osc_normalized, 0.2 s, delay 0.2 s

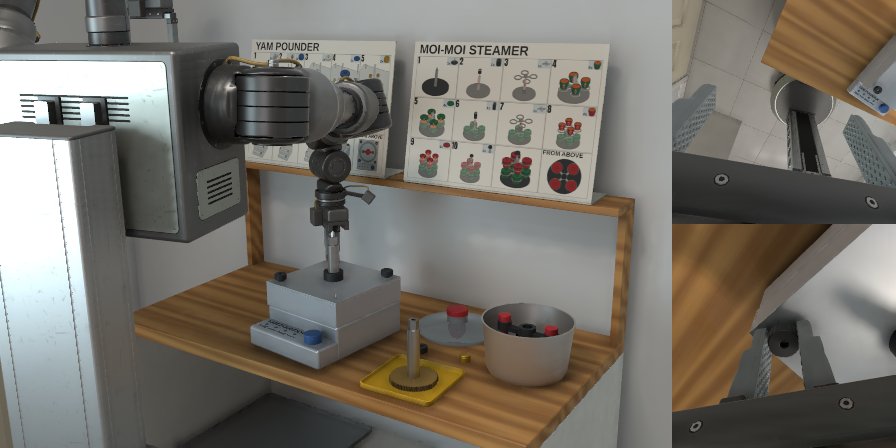R 618 -103 141, 0 0 -100, -76 -65 0, 23. L 560 296 589, 0 0 -100, 0 -100 0, 110. Camera -965 -808 703, 88 39 -27, 39 -92 -3

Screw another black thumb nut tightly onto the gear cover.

[-0.001, -0.001, -0.001, -0.010, -0.008, -0.650, 1.00, 0.000, 0.000, 0.000, 0.000, 0.000, 0.000, -1.00]
